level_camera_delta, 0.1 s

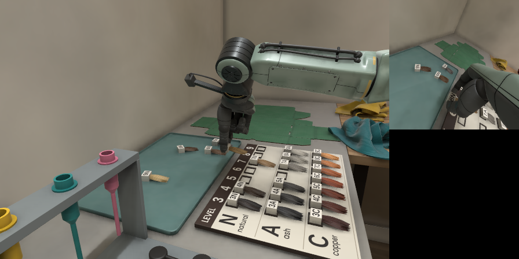R 76 268 676, -14 99 5, 37 1 93, 11, tips 19 35 148, 21 76 150, 8 53 77, -14 50 68. Base. Camera 1149, -1 32 95, 100 3 0

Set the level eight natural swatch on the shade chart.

R545503526501502500489t502516496i502485496m500501498r500500499
